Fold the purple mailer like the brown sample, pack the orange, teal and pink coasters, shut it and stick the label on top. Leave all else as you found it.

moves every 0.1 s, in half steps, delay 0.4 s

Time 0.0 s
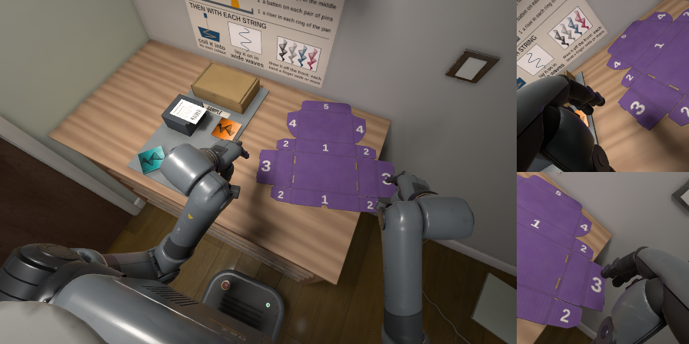C563 R583654304500600499539500592096t517487622i529606624m506607625r482607621e564653206 L479643323500600500461500408096t517513622i529394623m506393625r482393621e431665265

hold
Lt500501499i500498499
Lt500508497i501491496m500495498r500498499
Lt500516492i502484491m500490494r499492495
Lt500520488i502479485m500481487r498485490
Lt500517488i502483487m500481486r498483488
Lt500510491
Li501495494m500493494r499492494
Lr499494495
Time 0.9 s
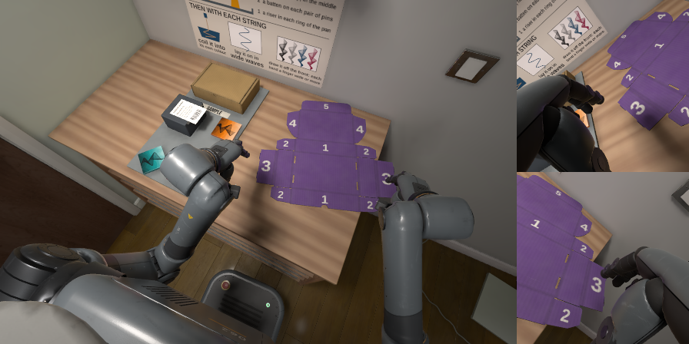C563 R583654304500600499539500592096t517487622i529606624m506607625r482607621e564653206 L479643323500600500461500408096t517520619i530388621m506389623r482391620e431665265

hold
Rt500499499i500502499 Li500499499
Rt500492497i501509496m500505498r500502499 Lr500499499
Rt500484492i502517490m500513493r499509495
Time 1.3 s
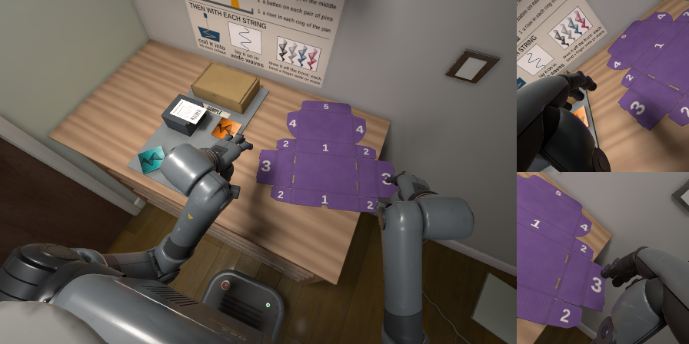C563 R583654304500600499539500592096t517487622i529606624m506607625r482607621e564653206 L479643323500600500461500408096t517536607i532371608m506370609r480374608e431665265

Rt500480488i502521485m500519487r498516490
Rt500483487i502517487m500518486r498517488
Ri501511490
Rt500495495i501505494m500507494r499508493
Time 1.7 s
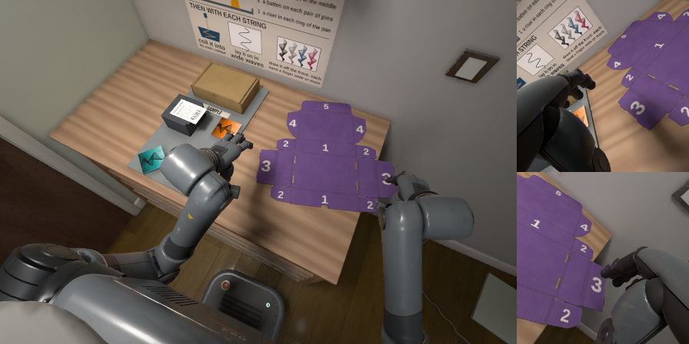C563 R583654304500600499539501592096t517486621i529607623m506608624r482607621e564653206 L479643323500600500461500408096t517537606i532370606m506369608r480370604e431665265

Rr499506494
hold
B499500506
B496500520
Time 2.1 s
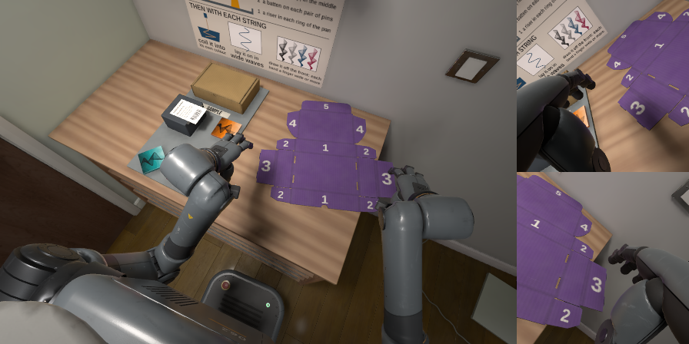C563 R583654304500600499539500592096t517465608i532628609m506628610r480625609e564653206 L479643323500600500461500408096t517537606i532370606m506369608r480370604e431665265

R498500501 B492500539
R496498501 L494500499 B489499555
B487499562
R496498500 B488499559
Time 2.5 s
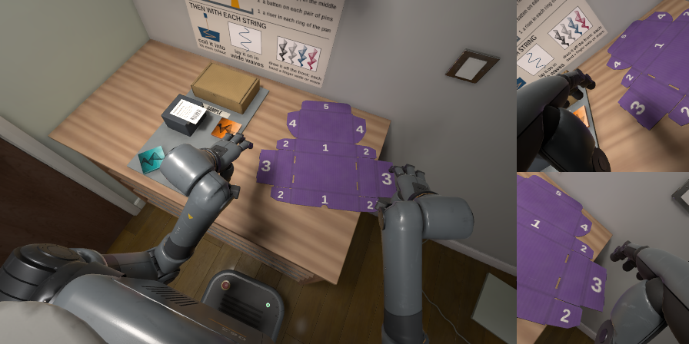C563 R583654304500600499538501592096t517463606i532630606m506631607r480630604e564653206 L479643323500600500462500408096t517537606i532370606m506369608r480370604e430665265

B490500548
B493500533
R504502500 B497500514
R504500499 L504500500
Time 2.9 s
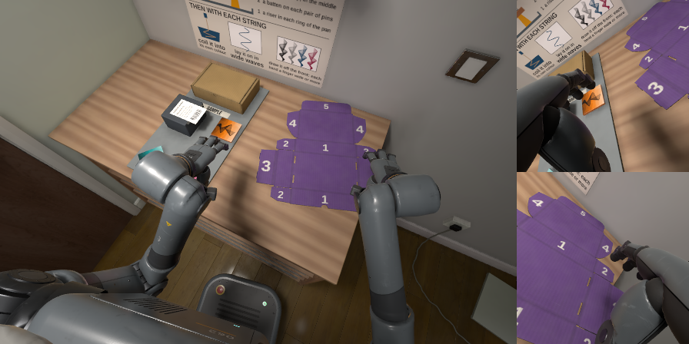C563 R567654317500600499525501597096t517463606i532630606m506631607r480631603e562653217 L462643320500600500475500403096t517537606i532370606m506369608r480370604e422665256

hold
hold
hold
hold
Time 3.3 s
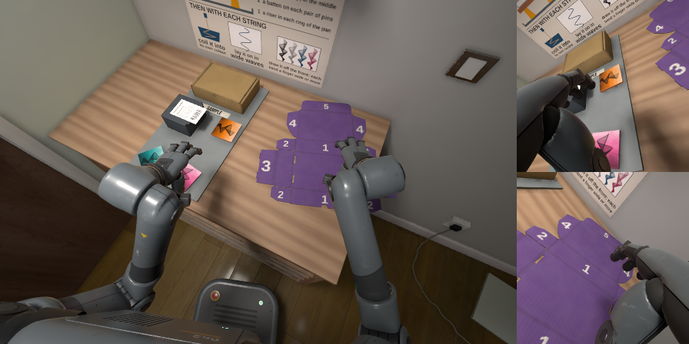C563 R554654324500600499514501599096t517463606i532630606m506631607r480631603e560653225 L449643316500600500486500401096t517537606i532370606m506369608r480370604e417665248

hold
hold
R517510526506498500500t500503502i500497503m500497503r500497503 L524514527504502499500t500498502i500503503m500503503r500503503e477498518
R533520549511496500500t500506506i499493507m500492507r501493507 L549530554508504499500t500494506i499508507m500508507r501508507e459496538
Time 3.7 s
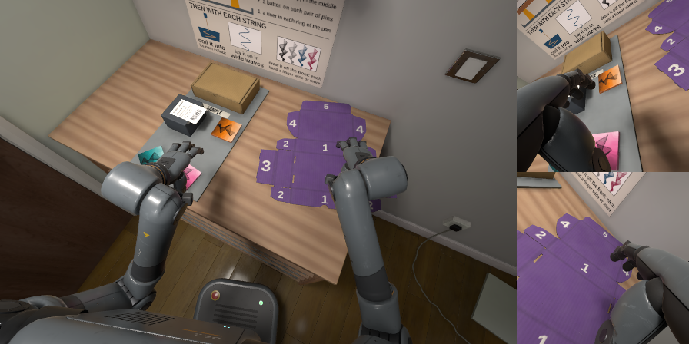C563 R555654324500600499515501599096t517463606i532630606m506631607r480631603e561653224 L450643317500600500485500401096t517537606i532370606m506369608r480370604e417665249

R539524560513494499500t500510509i499490509m500489509r501490509 L559538567508504499500t500490509i499510509m500505505r501505504e447490551
R540524562514494499500t500507506i500498501m500498500r501494505 L560538569507506497500t500490507i499506505m500507505r501507505e443482562
R541524559514496499500t500501501i500497502m500498501r500499501 L558536565509506496500t500494504i499506504m500506504r501505504e447476562
R540524557514496499500t500504502i499494504m500495504r500496503 L557536563511504496500t500494502i499506504m500508505r501507506e464476555
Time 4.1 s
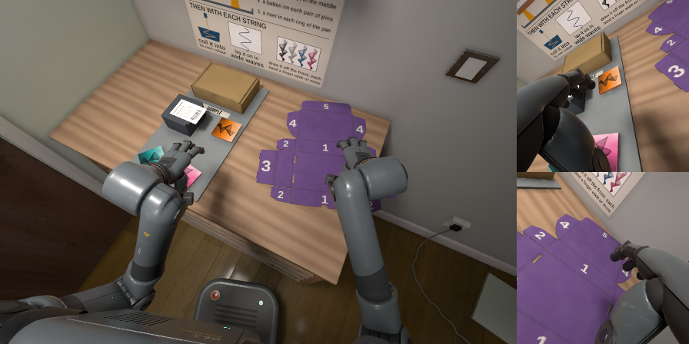C563 R556654326500600501514499599096t517463606i532629607m506631608r480630604e561653225 L452644318500600501485501401096t517537607i532371607m506370608r480370605e415665250

R540524557514494499500t500510505i499489508m500489508r501490507 L558536565511504496500t500491504i499509506m500511507r501511507e489480543
R541524559514494499500t500511506i499487508m500488508r501488508 L561538566509506496500i499506504m500512507r501512508e509484533
R541524559514496499500t500508504i499488507m500488507r501488507 L561536566509506496500t500495503i499509506m500511506r501511506e508478538
R539524560514496499500t500504502i499493504m500488505r501489504 L560536564511506496500t500498501i499507504m500505503r501506503e505474545
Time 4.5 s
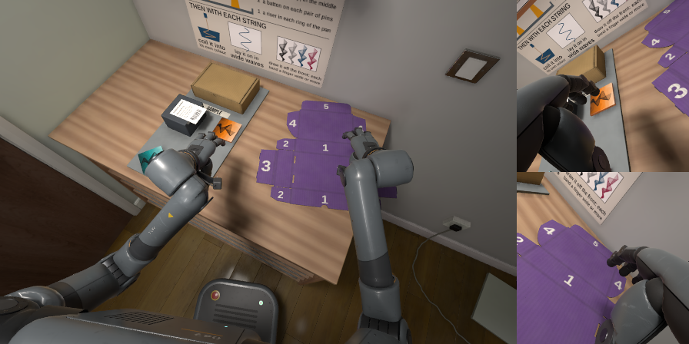C563 R565660339500599510510490599096t517471614i531623612m506624613r480622611e561652229 L464652333501600507481507402096t517526615i531380614m506378615r480378611e405662263

R539524560514496499500t500502501i499495503m500489503 L558536565511506496500t500497502i499511505m500504502r501506501e514476540
R538524558514494499500t500503502i499493502m500494501r501494501 L558536565510506498500t500496502i499507503m500506501r501507500e522474539
R541522559514494499500i499489502m500496500r500495500 L560536564510506498500t500497501i499510501m500511500e525470542
R543524558514496499500t500506502i499490501m500494500r501493500 L560536564511504496500t500493502i499505500m500507500r501507500e523462547
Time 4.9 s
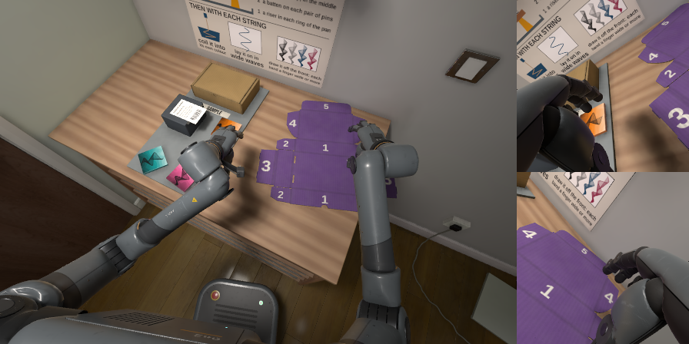C563 R573665352500598520506480598096t517481619i530610621m506612622r482611619e560650235 L477660347503599513478513403096t517517620i530388620m506391623r482390620e405657272

R541524559514496499500t500510503i500495500m500490500r501490500 L560536564511506496500t500489502i499509499m500509499r500505500e522454549
R539524560514496499500t500514503i500495500m500489500r501494500 L558536565509506496500i500504500m500506500r501508500e534452547
R539524560514494499500t500514502m500490500r501491500 L557536568509506496500t500492501i500505500m500510500r501511500e552460533
R537522556514494499500i499494500m500495500r500495500 L556534564509504496500t500490500i499506500m500506500r501507500e564466520
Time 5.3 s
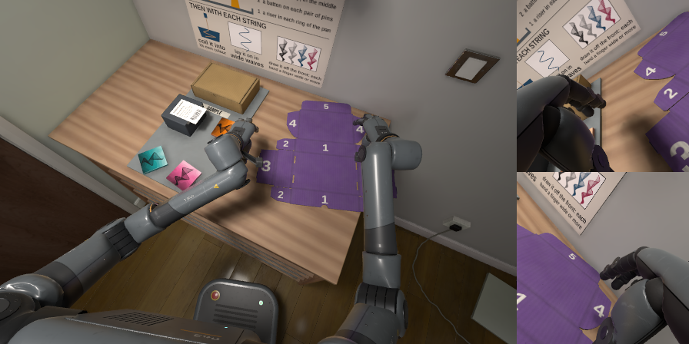C563 R582670365499596529502471596096t517484621i528600625m506602625r482602621e560647243 L489668362505598520475520405096t517514621i529399625m506398625r483399621e409651281

R530516542512498497500t500505499i500497500m500495500r500495500 L544524545507504497500t500488500i500505500m500505500r500505500
R519508525506500500500t500504498i500497499r500496500 L527514526506504498500t500494500i500505500m500504500r500504500
R506502510t500506499i500497500 L513504510t500495500i500504500
R501496502502500499500t500503500i500496500 Lt500492500i500506500m500503500
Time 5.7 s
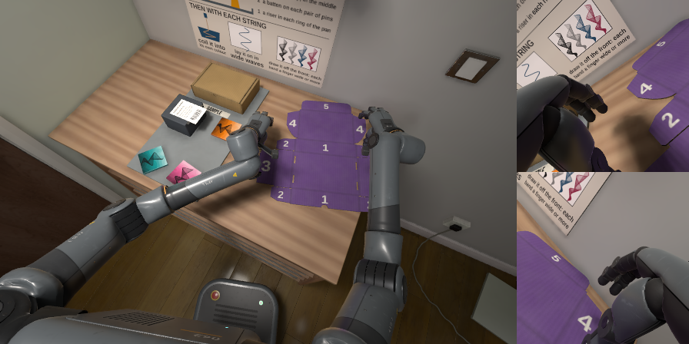C563 R590676378498592538498462592077t517497625i528593625m506590625r483592621e560641255 L501675376507596526472527408079t517503623i528407625m506408624r483408621e417642290

Rt500502500 L500498500t500498500i500502500m500501500
Rt500510500i499493500m500497499
Rt500503500i500499500m500499500
Rt499500500m500501500 Li500499500
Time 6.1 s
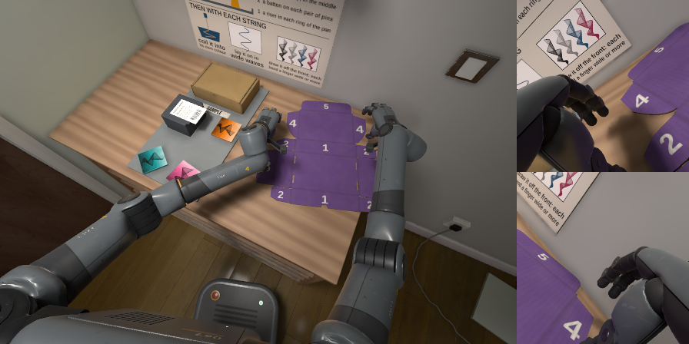C563 R595678384498590543497457590065t517506624i527588625m506585625r484586621e559634263 L508679383509595529470530409064t517494623i527413625m506414624r484414621e425638292

R499512498 L499512498
R499536498t500497500 L499534496
R499544498 L499540498
R500534500 L500530500
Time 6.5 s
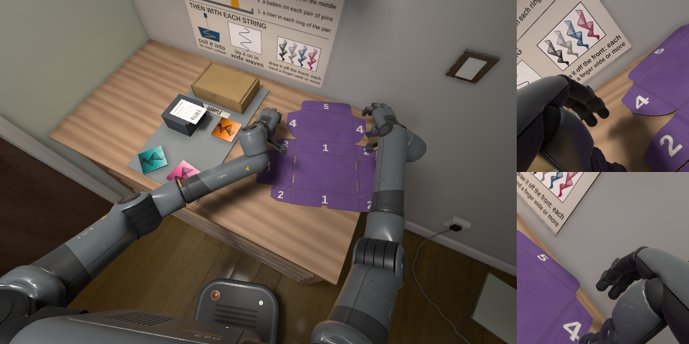C563 R595678384498590544497456590054t517512624i527582625m506583624r484586621e559634263 L508679383509595529470530409059t517491624i527416625m506415624r484415621e425638292

R500520500 L500518500
R499514498 L499514498
R499512498 L499510498
hold
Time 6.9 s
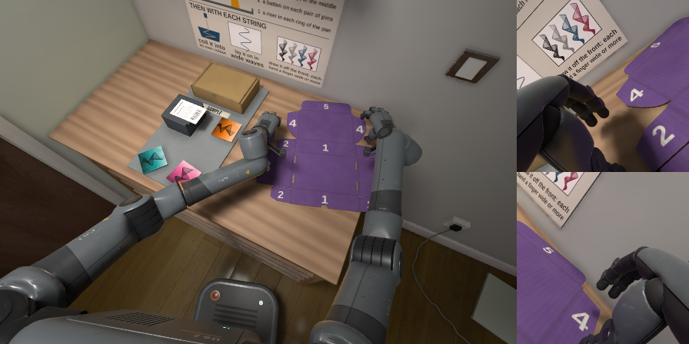C563 R594684384498590544497456590060t517509624i527585625m506585625r484586621e557634265 L508684383509595529470531409060t517492624i527415625m506415624r484415621e426639290

Lt500502500
Rt500497500
hold
R497510497t500497500 L497508499t500503500
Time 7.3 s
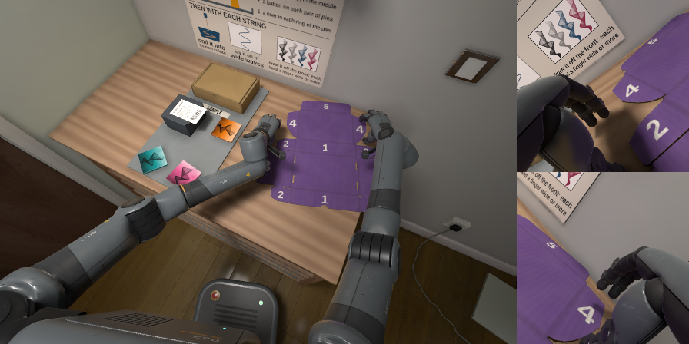C563 R595686384499590544497456590058t517510624i527585625m506585625r484586621e556633267 L508687382510595529470531410058t517490623i527415625m506415624r484415621e427639290

R493508492t500496500 L497506493
R490508487 L497504486t500504500
R486506482t501494500 L493502483t500506500
R483504474498502501500 L491502482
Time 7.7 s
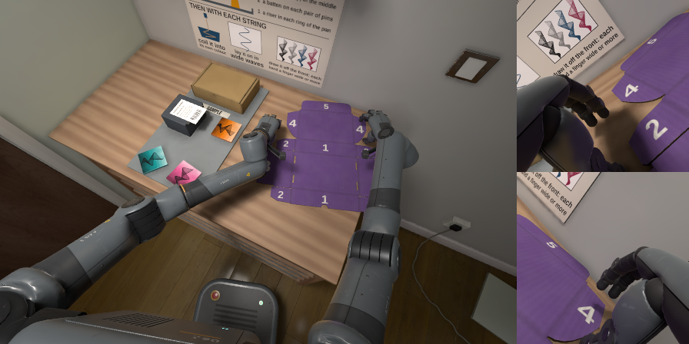C563 R595686384499590544497456590058t517510624i527585625m506585625r484586621e556632267 L508687382510595529470530410058t517490623i527415625m506415624r484415621e427639290

R481506469t501493500 L487504479500502500500t500506500
R480506465496504501500 L482504477498504501500
R477506459496506500500 L478504477496506501500t500505501
R477506458496506500500 L478504477498506501500
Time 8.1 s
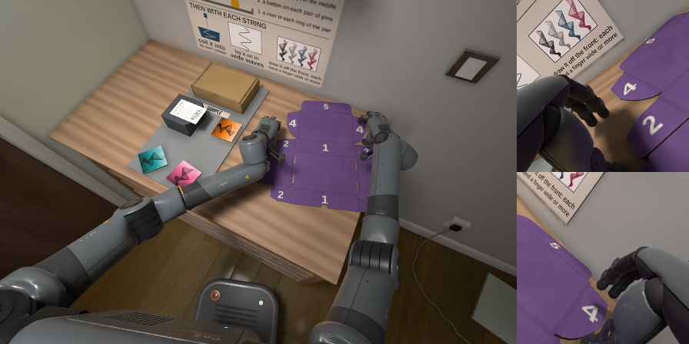C563 R593686382499590544497456590058t516511624i527585625m506585625r484586621e557637262 L507687380509595529470530409058t517490623i527415625m506415624r484415621e425641289

R477508459496506501500t501494500 L478506477498506501500
R477508459496506501500 L478506477496506501500
R477508459496504500500t501495499 L476506477t499505499e464506495
R477508458494504500500 L475506475499504503500
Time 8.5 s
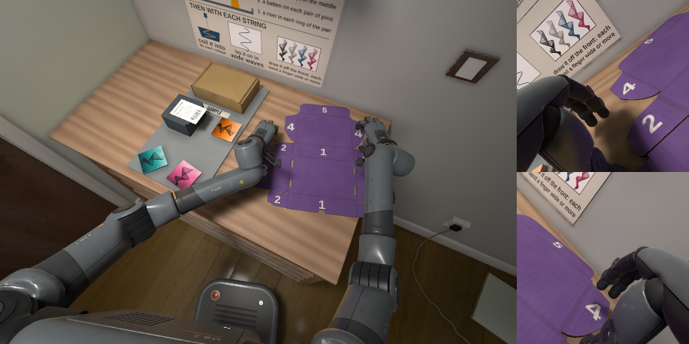C563 R589686375500591542499458591060t517509624i527585625m506585625r484586621e557645251 L504687375510596528468529410060t517492624i527415625m506415624r484415621e418644287

R477508458494506502500 L477508475499506503500
R477506459496506501500 L479506474496506501500
R477506459496506501500 L477506475496506501500
R479508459496506500500t500496500 L478506477498506501500
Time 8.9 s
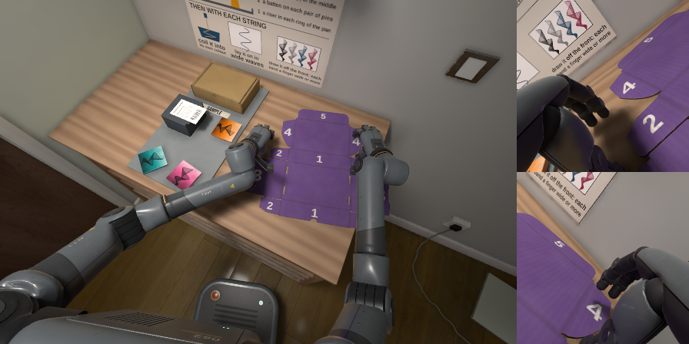C563 R584686366502592539503461592060t517508624i527585625m506585625r484586621e555652242 L500687370511596526464528411060t517492624i527415625m506415624r484415621e411646286

R477508458496506500500 L478506477498506501500t499503500
R477508458494506502500t500496501 L477506475496506501500
R477506458494506502500 L477506475497506503500
R477508458494506502500 L480506476499506503500t499503500
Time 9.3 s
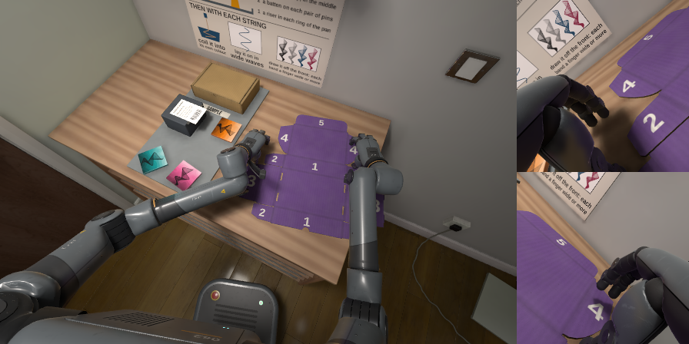C563 R580687358503593537507463593061t517508623i527585625m506585625r484586621e552656233 L495687365511596524460526412061t517493624i527415625m506415624r484415621e404648284

R477508458496506500500 L480506476498506501500
R477508458496506500500 L479506474496504501500
R475508458494506502500 L479506474496504501500
R476508460494504502500 L479506474498506501500
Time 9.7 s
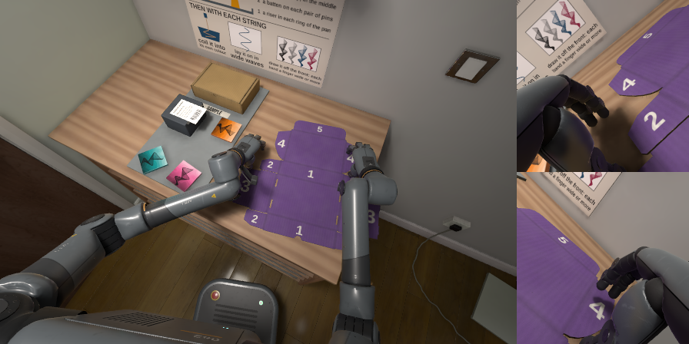C563 R575687349504594533511466594060t517508624i527585625m506585625r484586621e548660226 L491687360511597522456525413061t517492624i527415625m506415624r484415621e398649282

R477508459496504501500t501494500 L479506474499506503500
R477508458496506501500 L480506476497506503500t500503499
R477510458494506502500 L480508476496506501500
R478510461494506500500t501494499 L480506476498506501500e469496493
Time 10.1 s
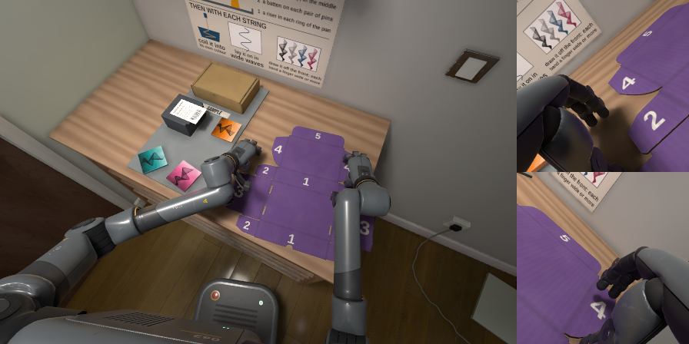C563 R571687340505595530515469594060t517509624i527585625m506585625r484586621e543663218 L487687355511597520453523415060t516492624i527415625m506415624r484415621e392650280

R478510461496506500500 L481506475498504501500t500503500
R478508461496506501500 L482506477498504501500
R478508461496504501500 L482506477497506503500
R479508463496504501500t500493500 L482506477
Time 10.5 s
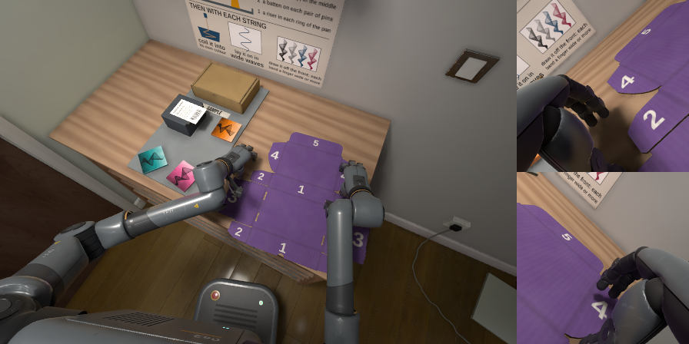C563 R566687332505596527519472594059t517509624i527585625m506585625r484586621e539664211 L483688349511598518449521417060t517492623i527415625m506415624r484415621e387650277

R480508465496506501500 L482506477498504501500
R481508464496506501500 L482506477498504501500
R479508463496504501500 L481506480498506501500t500504501
R479508463496504501500e484494465 L483506479498506501500
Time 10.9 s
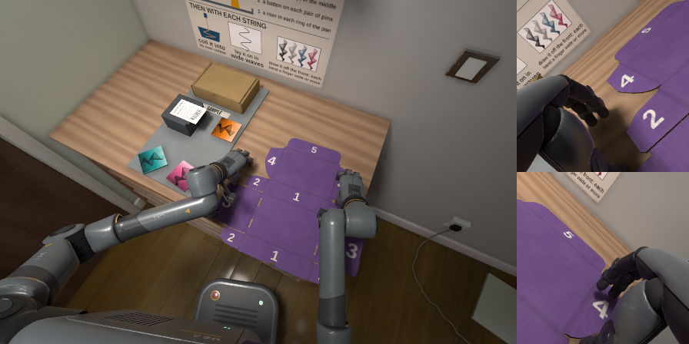C563 R562688324506597525522475594060t517508623i527585625m506585625r484586621e534665205 L480688345511598517446520418059t517491623i527415625m506415624r484415621e381649276

R480508465496506501500e490490463 L482506477499504503500
R487498473e494492474 L487496484499504503500t500505500
R497480488498502501500t500495500 L494478496
R504464500t500499500 L501462508t500501500
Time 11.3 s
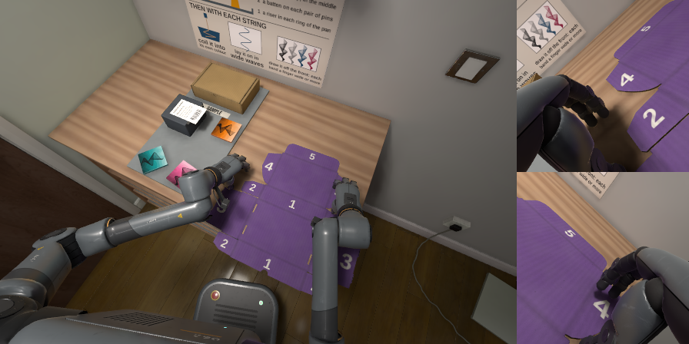C563 R558688317506597522525477594061t517508623i527585625m506585625r484586621e529665199 L476688340511598515443519420059t517491623i527415625m506415624r484415621e377648273

R509456507t500504500 L504456509t500498500
R508466503t500505500 L504466505t500497500
hold
R500496500 L500496500
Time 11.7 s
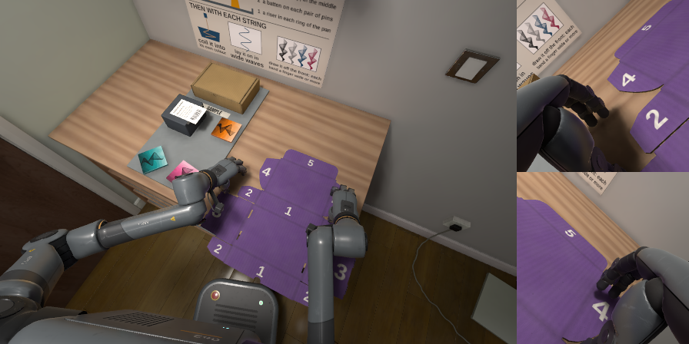C563 R555686312506598520528479594065t517503623i527585625m506585625r484586621e529664194 L474686337510598514441517421063t517494624i527415625m506415624r484415621e373647272

hold
hold
B497500497
B486500490
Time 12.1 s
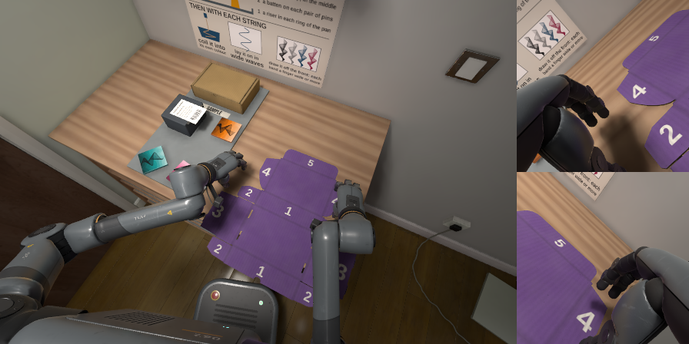C563 R557680312506598520528479594061t517507623i527585625m506585625r484586621e531664197 L475679338510598514441517421061t517492624i527415625m506415624r484415621e373645275

B472501479
R500496489 B458501469
B448502463
L501496493 B441502460
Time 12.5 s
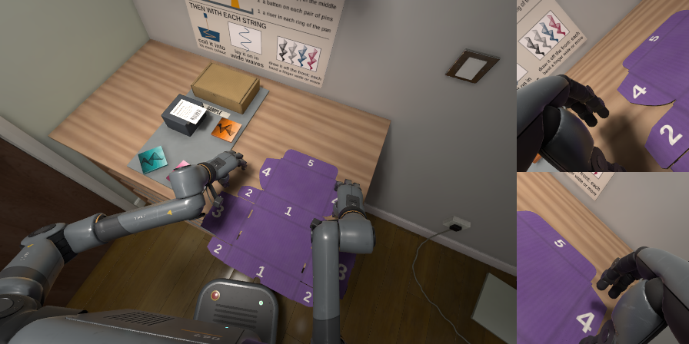C563 R557680312506598520528479594061t517508623i527585625m506585625r484586621e531664196 L475679338510598514441517421060t517492624i527415625m506415624r484415621e374645275

R499498498 B440502458
B444502461
B452502466
B463501474
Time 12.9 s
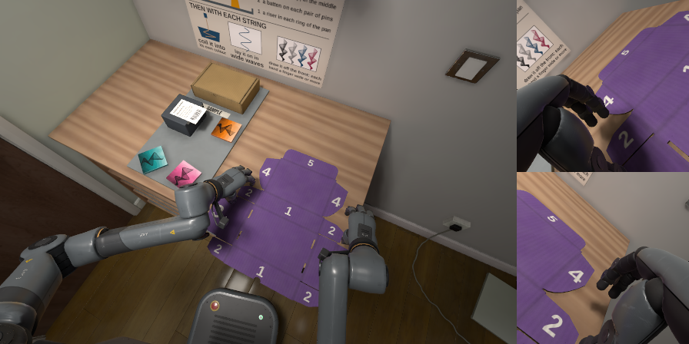C563 R562680288507598519536480591061t517508623i527585625m506585625r484586621e527664175 L482679321511598513434517427060t517492624i527415625m506415624r484415621e376645266

B476501485
L498504508
hold
R501504509
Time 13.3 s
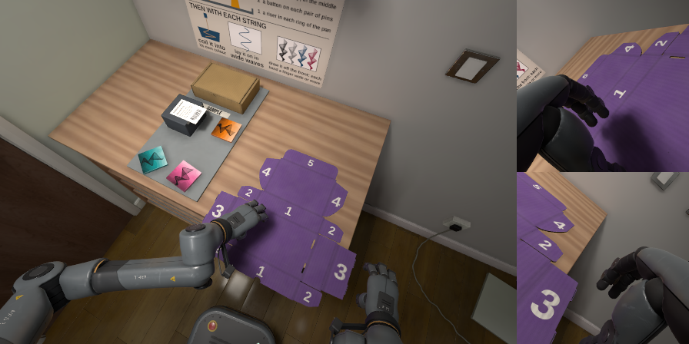C563 R566679251510598519547479586061t517508623i527585625m506585625r484586621e518664143 L491679293513598512426518435060t517492624i527415625m506415624r484415621e379645252

L501502502
hold
hold
hold
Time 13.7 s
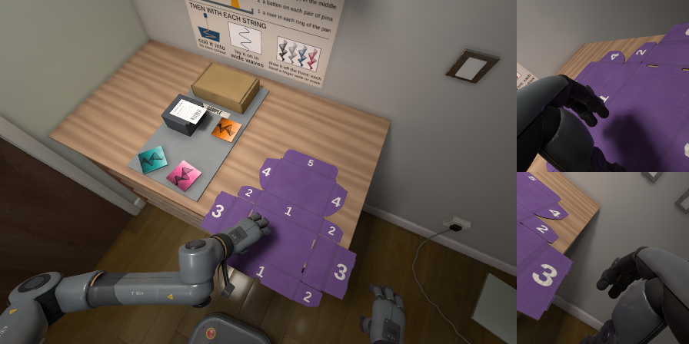C563 R566679242510598518549479585061t517508623i527585625m506585625r484586621e515664136 L492679286513598512424518437060t517492624i527415625m506415624r484415621e379645248

hold
hold
hold
R504494517500504514500i500501500m500501500 L521502478500486500500t500504500i500496500m500496500r500496500
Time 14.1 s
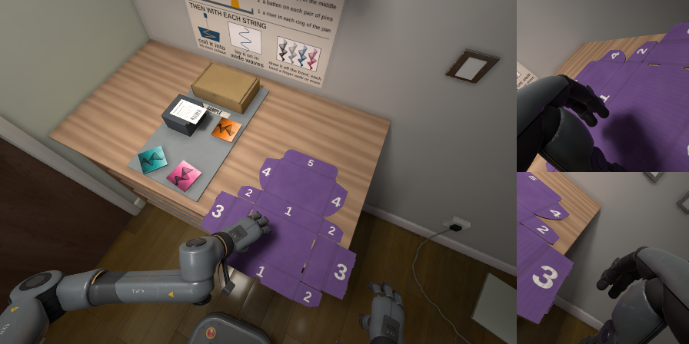C563 R566679243510598518549479585061t517508623i527585625m506585625r484586621e515664136 L492679286513598512424518437060t517492624i527415625m506415624r484415621e379645248

R508490536499508530500t500499500i500502500r500501500 L544506458498472501500t500503500
R512490545499510537500 L555510450498466501500t500508500i501491500m500491500r499491500
R513492542499510537500t500498500i500502500m500502500r500502500 L556510451498468501500t500503500i500497500m500497500r500497500
R510490542499510537500 L552508449498468501500t500507500i501494500m500493500r499494500
